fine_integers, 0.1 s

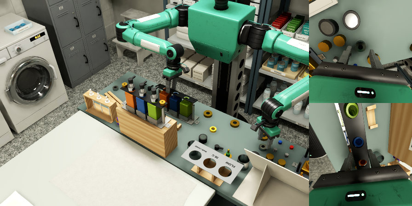R 527 -1 147, 24 1 -97, 97 1 24, 43. L 498 521 48, 1 0 -100, -50 -87 0, 52. Base. Camera 1535 810 1162, -56 -52 -65, -64 77 -7
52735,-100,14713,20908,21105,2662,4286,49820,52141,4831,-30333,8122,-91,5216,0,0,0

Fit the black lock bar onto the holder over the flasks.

52952,-91,14726,20905,21105,2670,3595,49834,52150,4815,-30333,8122,-87,5216,2,-1,-1
